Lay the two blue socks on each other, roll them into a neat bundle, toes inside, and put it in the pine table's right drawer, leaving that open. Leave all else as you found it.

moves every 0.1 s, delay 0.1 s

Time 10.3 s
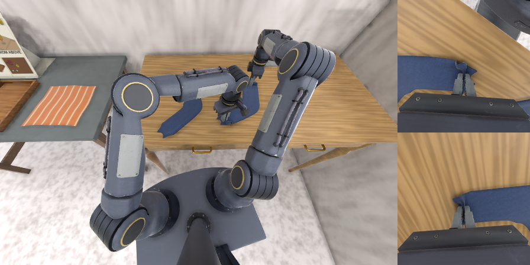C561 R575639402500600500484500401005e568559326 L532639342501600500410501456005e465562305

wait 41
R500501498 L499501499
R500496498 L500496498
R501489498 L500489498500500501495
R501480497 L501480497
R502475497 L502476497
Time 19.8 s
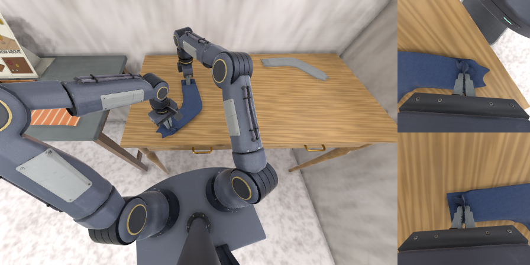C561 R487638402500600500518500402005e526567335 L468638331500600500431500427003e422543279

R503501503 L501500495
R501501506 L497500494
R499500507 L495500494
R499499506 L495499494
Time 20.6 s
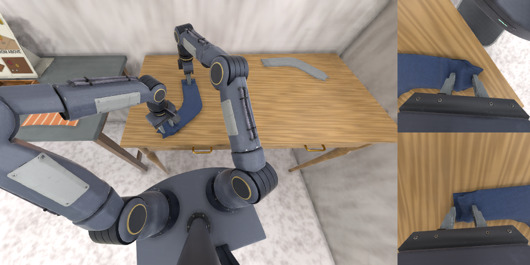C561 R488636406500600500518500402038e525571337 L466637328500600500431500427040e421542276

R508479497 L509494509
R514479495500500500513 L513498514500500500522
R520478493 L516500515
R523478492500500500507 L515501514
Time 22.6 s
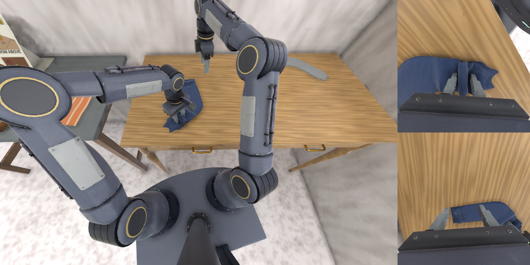C561 R510611400500600500518500402070e540555327 L479639342500600500431500427032e429548291

L501502499500500499490
L501502499500500500490
L500502499500500500490
L500502498500500500491
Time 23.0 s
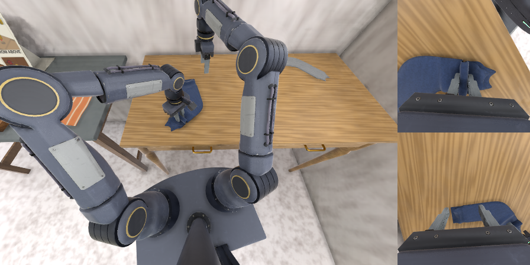C561 R509611400500600500518500402070e540555327 L479639343500600500432500427013e429548291

L500502498500500500493
L500502499500500500495
hold
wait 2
R500498496498503501500 L500498499501499499500
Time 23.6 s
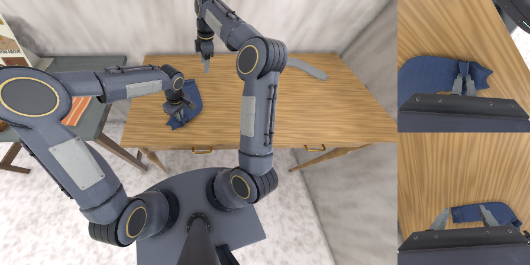C561 R509611400500600500518500402070e540555327 L479639343501600500432500427007e429548291

R501496491494506503508 L499493500502497498500
R503494485490511506500 L499484501504495496500
R504492480487516508514 L499475502506492494500
R504490476485519509500 L499471502507491492500
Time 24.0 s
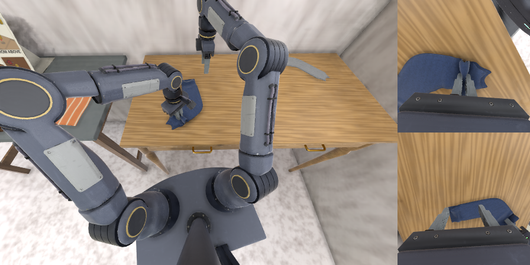C561 R510610396495600492509492401070e541556328 L479635343504600503435505424007e428547288

R504490475483520510507 L498470502508491492500
R503491476483520510500 L498470502507491493500
R504490476483520510507 L498470503507490492500
R503489476483520511500 L497471504508490491500
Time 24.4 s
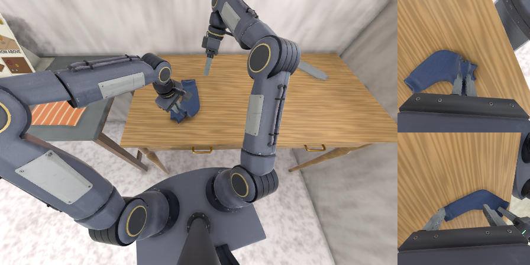C561 R512606387476593473483469406091e548555327 L479623344513598515447520418007e424542277

R503489477484520510506 L495473505508489492500
R504488478483520510500 L493474506509488491500
R503488479483519510506 L492477506510488490500
R501490478483520510500 L492478506510488490500
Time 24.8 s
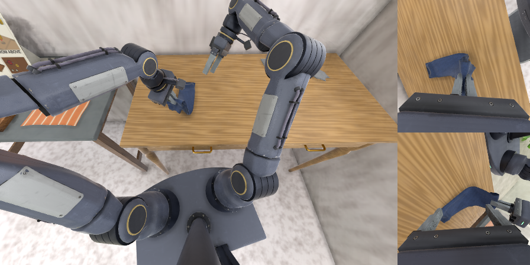C561 R513601377452579462464443426104e557552322 L477611347522593530465536414007e420538266

R499491478484520510500 L492479505509489491500
R494495479484520510500 L494484504506492493500
R488498479484520510500 L495490503504495496500
R484501479484519510500 L497495502502497498500
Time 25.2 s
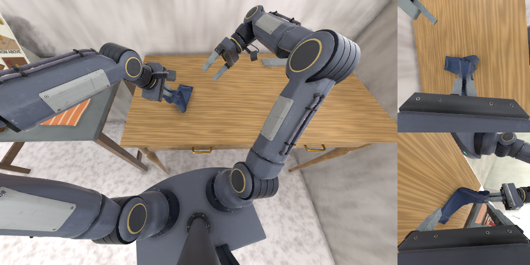C561 R512598368429560463456421456110e565547314 L473602350528585545484550415007e419537257

R483502479484519510500
R483502479484520510500
R482502479484520510500
R483503480484519510500
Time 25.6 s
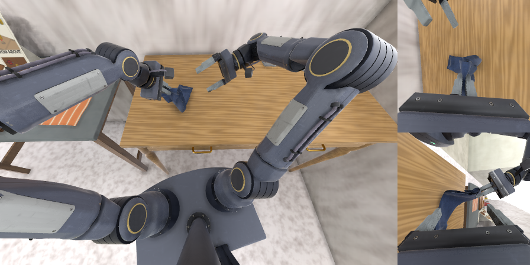C561 R505599359412539474462408491110e569542304 L473601350528583547487552416007e418536255

R483503480483520510500
R484503480484520510500
R484503480484520510500
R485503482485519509500
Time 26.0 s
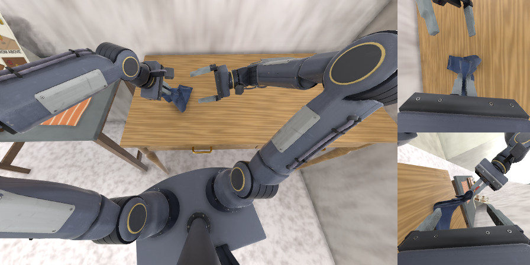C561 R497600351402521495479405524110e571539295 L473601350528584547487552416007e418536256

R486503483486517508500
R490503487489513506500
R494502491493508504500
R497500495497504502500
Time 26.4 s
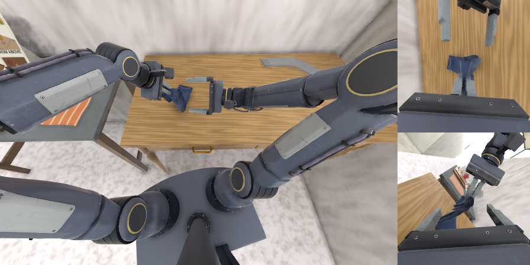C561 R492602344402510517499411546110e572537288 L473601350528584547487552416007e419536256

hold
hold
hold
R493500501498500501500
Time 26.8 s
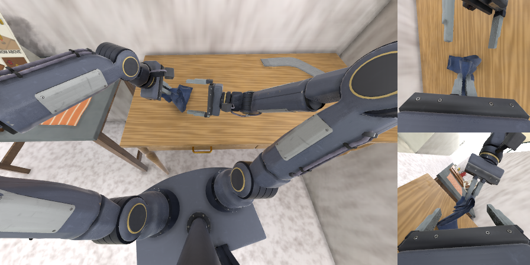C561 R491602343403509521502413549110e572537287 L473601350528584547487552416007e419536256

R484501502496500501500
R476502504494500501500
R472502505492501502500
R470502505492501502500
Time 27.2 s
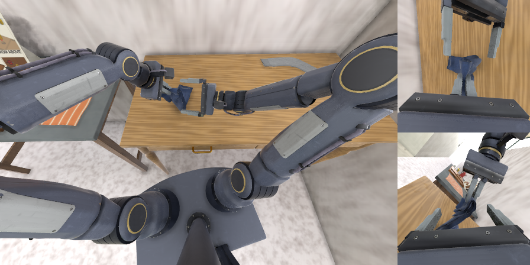C561 R483603345402509520504416555110e570538291 L473601350528584547487552416007e419536256

R472502505494501501491
R476501506495501501500
R482501508495500501465
R491502512496500501500
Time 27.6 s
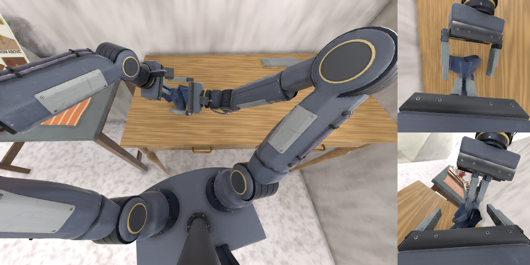C561 R472604348402508520506422563110e567540300 L473601350528584547487552416007e419536256

R498502514498501501460
R501501513498501500466
R501500510
R501500505499500500500
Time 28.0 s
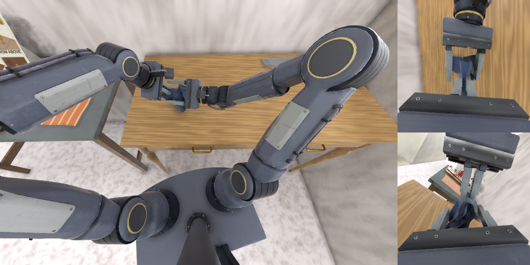C561 R470605354402509520507425566060e565541305 L473601350528584547487552416007e419536256

hold
hold
R500499499500500500460
R500499499500500500460
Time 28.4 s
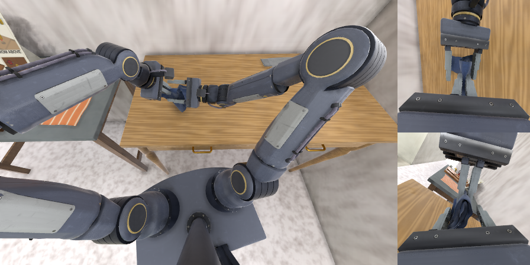C561 R471605355402509520507425566054e565542306 L473601350528583547487552416007e419536256

R500499499501500500460
R500499499501500500468
R500499499500500500500
hold
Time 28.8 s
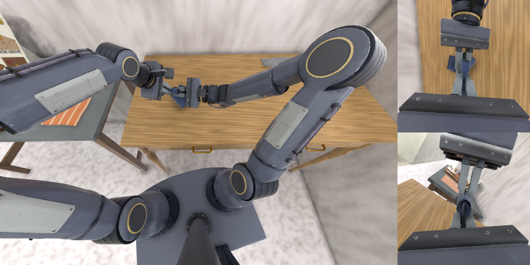C561 R471605355402509520507425566007e565542305 L473601350528583547487552416007e419536256

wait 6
L500500499500500500525
hold
hold
hold
hold
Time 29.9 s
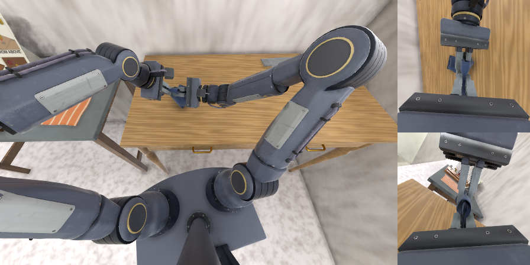C561 R471605355402509520507425566007e565542305 L473601350529583547487552416013e419536256

hold
hold
hold
L500497498
L499492496
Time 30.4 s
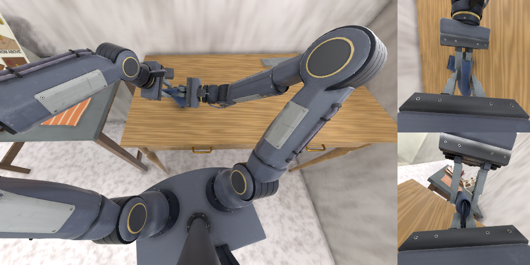C561 R471605355402509520507425566007e565542305 L473601350528584547487552416032e419536256

R500499499502500500500 L497485493500500500504
R500498499507499499500 L494477489
R500496498514499497500 L492471487500500500510
R500494498523498496500 L492471487
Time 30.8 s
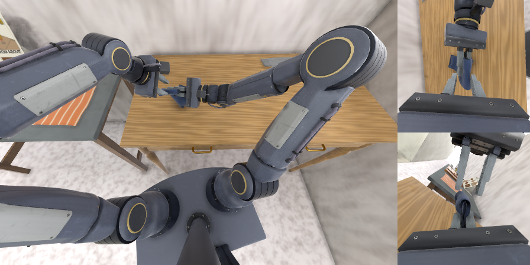C561 R471605355402508520506420560007e565542305 L471594347528583547487552416036e418536251

R500494499531498496500 L490473489498499500514
R500493500538498496500 L487478493494497501500
R500492499542498496500 L485482497490496502517
R500491499543499497500 L484485500488496502500
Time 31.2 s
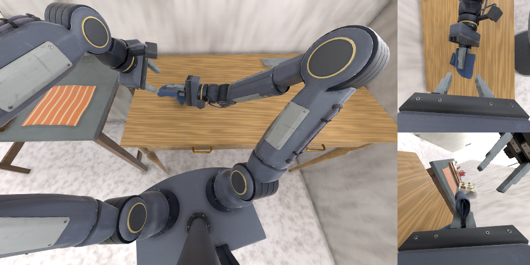C561 R470602355402505521499401515007e565541305 L466583343526586543489547412063e419535246

R500490499544500498500 L483487500488495502517
R500489499544501499500 L484489500488495502500
R500489499545502499500 L486491500487495503507
R500490500545503499500 L491499501486494503500
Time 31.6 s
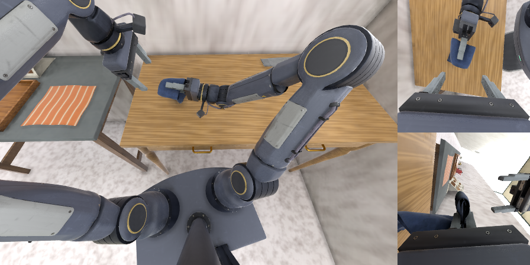C561 R470598354402494521495412452007e564542306 L459578344521594528494529405093e419536254

R501490499544504500500 L495506501487494503506
R501490499544505500500 L497508501486494502500
R500490498543506500500 L498508501487495502500
R500490498543506500500 L499507501490496502500
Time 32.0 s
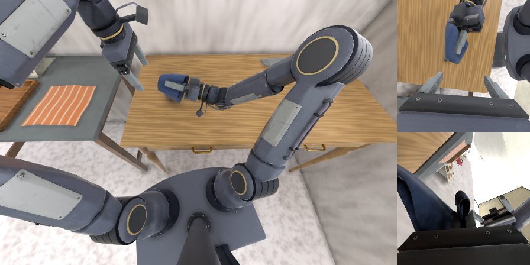C561 R471594354404482519490459409007e563543309 L456580344516598509503509400099e420538266

R500491498544507500500 L499505500493497502500
R500493498543508499500
R500494497543509498500 L500500499
R500495496542509497500
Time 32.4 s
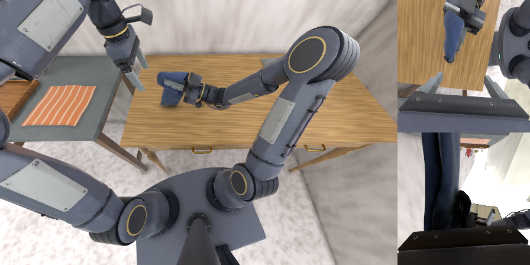C561 R471591354405472515479522405007e561545312 L456582345514599501506500400099e422540272

R499497496541509497500
R499498496541510496500
R500499495540511496500
R500499494541510496500
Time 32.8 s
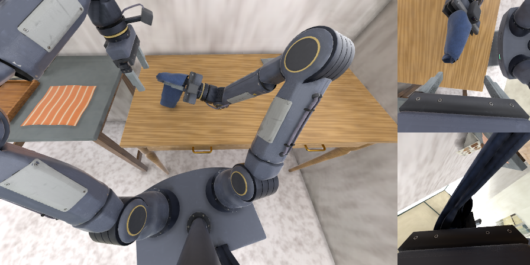C561 R470590353405469510470573439007e560545313 L456582345514599501506500400099e422540272

R499499494542510497500
R499499495541510497500
R499500494542511497500
R499500494542510498500
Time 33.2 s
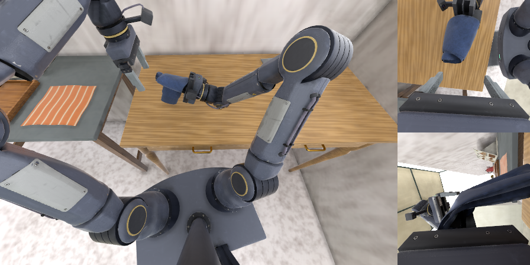C561 R470590350405469506469595498007e558545313 L456582345514599501506501400099e422540272

R499501494541510497500
R499503494542510496500
R499505494541509494500e495496496
R499507495542508493500e495495494
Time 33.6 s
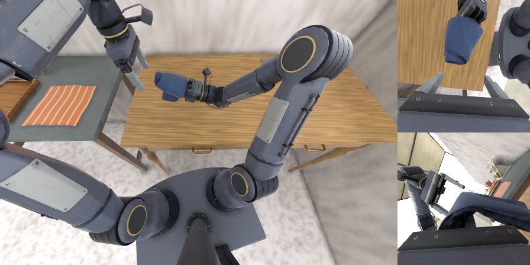C561 R470591348404472501478579558007e558544313 L456582345514599501506501400099e422540272

R498509494543506491500
R498511494543505491500
R499510495541504491500
R499510496539503492500
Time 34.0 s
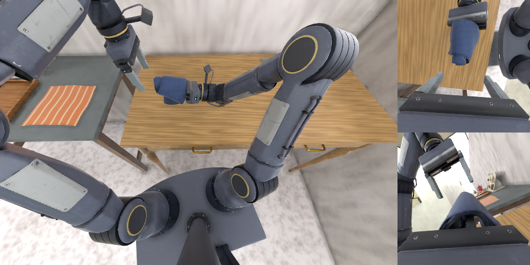C561 R469595346401486496492530595007e556542310 L456582345514599501506501400099e422540272

R500508496533502493500
R500506497524501495500
R500504498516500496500
R500502499508500498500
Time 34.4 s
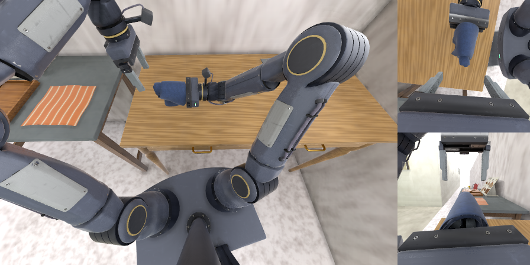C561 R469599345400497495495487599007e557541307 L456582345514599501506501400099e422540272

hold
hold
hold
hold
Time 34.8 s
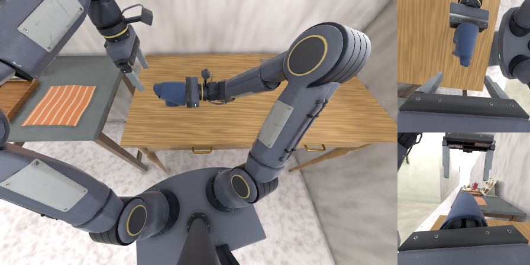C561 R469599345400499495495483598007e557541307 L456582345514599501506501400099e422540272

hold
hold
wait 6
L501500499
L504506499500500502500
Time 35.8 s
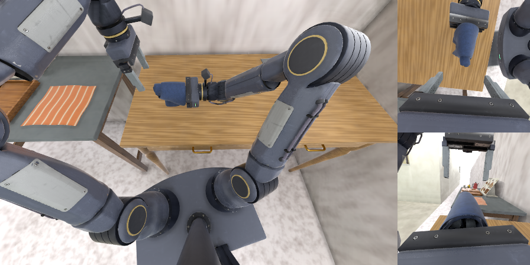C561 R469599345400498495495484599007e557541307 L456582345514599501506501400099e422540272

L509513499500500504500
R500499499 L514520500500500506500
L516525500499500507500
L516527500499500507500
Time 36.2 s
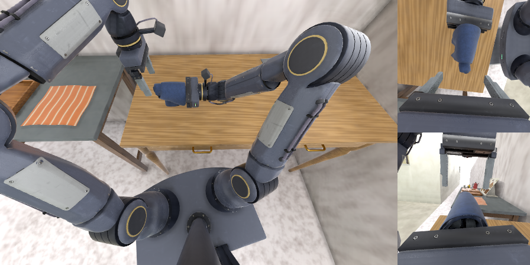C561 R469599345400498495495484599007e557541307 L461589345507600501506500400099e424540273

L513526499500500506488
L507524499500500504500
L502521499500500502483
L500518499
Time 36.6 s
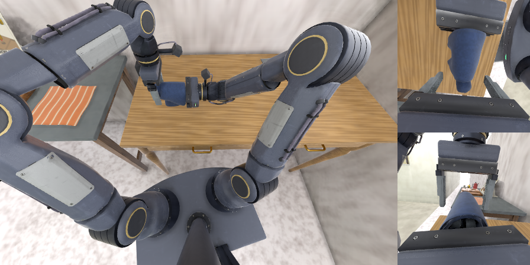C561 R469599345400498495495484599007e557541306 L465600345499600500506500400099e427541277

L500513499
L500506499
L500501499
hold
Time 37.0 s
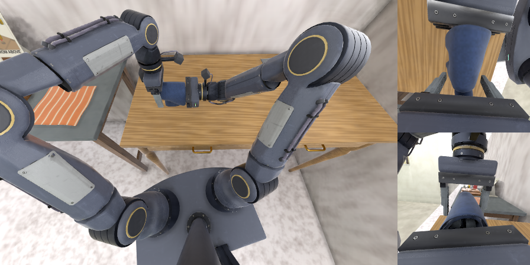C561 R469599345400498495495484599007e557541306 L465605345499600500506500400082e426541278

L500499499500500499460
L500499499500500499460
L500499499500500500460
hold
hold
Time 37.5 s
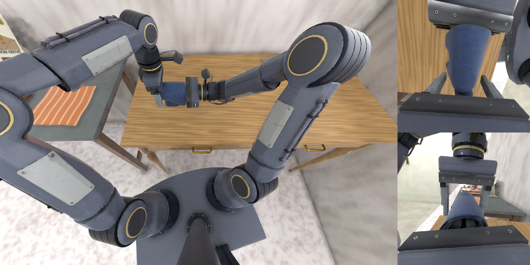C561 R469599345400498495495484599007e557541306 L465605345500600500506500400082e426541278

L500500499501500500460
L500500499501500500460
L500499499500500500490
L500499499500500500490
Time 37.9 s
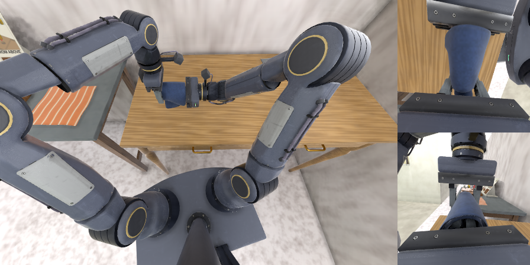C561 R469599345400498495495484599007e557541306 L465605345499600501506501400042e426541277

L500500499500500500490
L500499501501500500490
L500499501500500500490
L500499499500500500490
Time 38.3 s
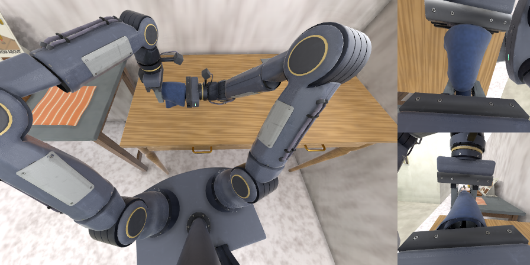C561 R469599345400499495495484599007e557541306 L465605345499600500505500400032e426541277

L501499500501500500490
L501499500501500500490
L501500500500500499490
L501499500500499499490
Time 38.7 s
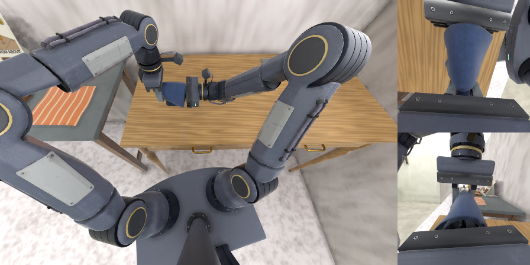C561 R469599346400499495496483599007e557541306 L465605345499600500505500400023e426541277

L501499501501499500490
L501499501501500500491
L501499501501500500491
L501499501501500500492
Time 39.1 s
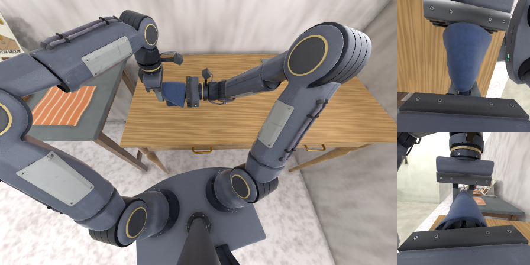C561 R469599346400499496496484599007e557541306 L465605345499600500505500400017e426541277

L501499501500499500492
L501499501500499499492
hold
hold
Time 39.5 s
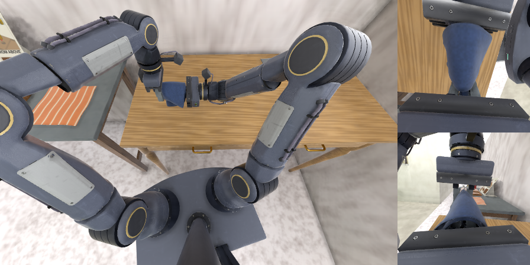C561 R469599346400499496496484599007e557541306 L465605345499600499505499400016e426541277

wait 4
R498499496500499500514
R498499496500499500507
hold
hold
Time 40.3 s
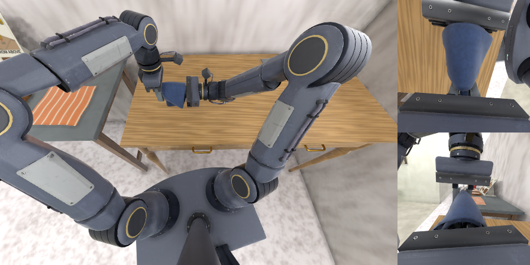C561 R469599347400499496497484599016e557541306 L465605344499600499505499400016e426541277

R501500493
R506500494
R512500495
R518500497
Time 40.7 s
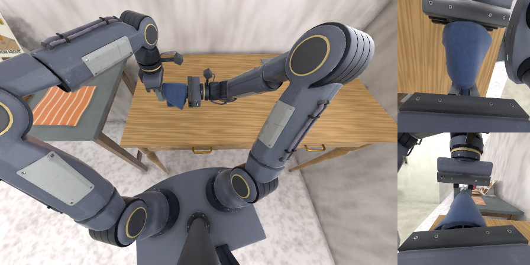C561 R471599346400499496496483599012e558540306 L465605344500600499505499400014e426541277

R519500497500499500494 L499499501501499501493
R516499498500499500493 L499499500501499501494
R511499500 L497499499500500500540
R507500500 L496500500500500500500
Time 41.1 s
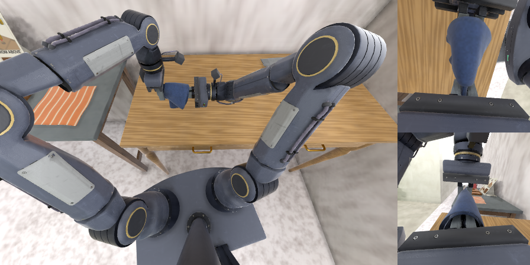C561 R477599345400498495495484599008e560540304 L466605345500600500505500400009e426541278

R505500500
hold
hold
hold
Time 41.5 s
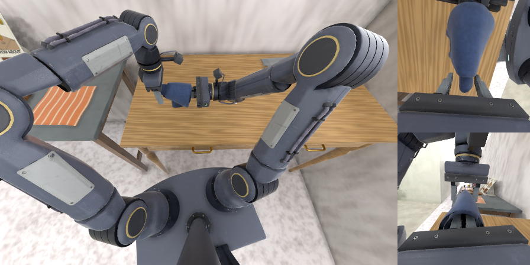C561 R479599346400499495495484599008e561540304 L465605345499600500505500400051e426541278

L501499499500500500530
L504499499
L509500499
L514500499
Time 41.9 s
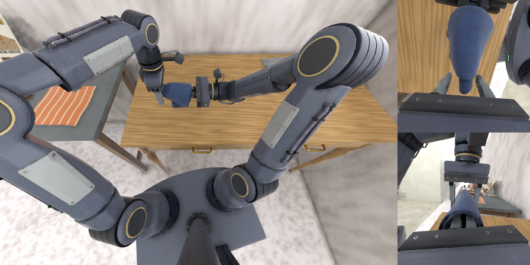C561 R479599346400499495495483599008e561540304 L466605345499600500505500400066e426541278

L517499500
L518499500
L513500500
hold
